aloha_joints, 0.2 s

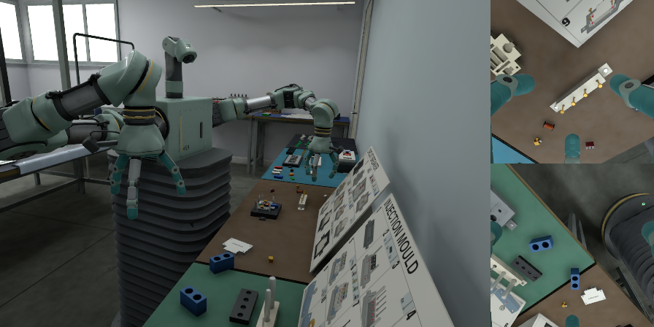R joints 155 86 -127 114 -136 150 30, 314 -477 241, 0 0 -100, -49 87 0, 142, tips 0 -82 147, 71 41 147, -71 41 147. L joints 109 40 -109 96 -106 98 -68, 518 225 134, -1 0 -100, -2 -100 0, 84, tips 0 50 147, 43 -25 146, -44 -25 147. Torso joints 316. Base. Camera 763 -942 485, -41 87 -26, 90 44 4
[1.896, 0.695, -1.911, 1.678, -1.849, 1.709, -1.189, 0.59, 0.000, 0.050, 0.147, 0.043, -0.025, 0.146, -0.044, -0.025, 0.147, 2.707, 1.497, -2.211, 1.998, -2.369, 2.615, 0.517, 1.00, 0.000, -0.082, 0.147, 0.071, 0.041, 0.147, -0.071, 0.041, 0.147, 0.316, 0.000, 0.000, 0.000]

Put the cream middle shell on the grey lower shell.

[1.861, 0.703, -1.906, 1.535, -1.871, 1.723, -0.771, 0.60, 0.000, 0.050, 0.147, 0.044, -0.025, 0.146, -0.044, -0.025, 0.147, 2.708, 1.496, -2.212, 1.997, -2.370, 2.618, 0.514, 1.00, 0.000, -0.082, 0.147, 0.071, 0.041, 0.147, -0.071, 0.041, 0.147, 0.316, 0.000, 0.000, 0.000]
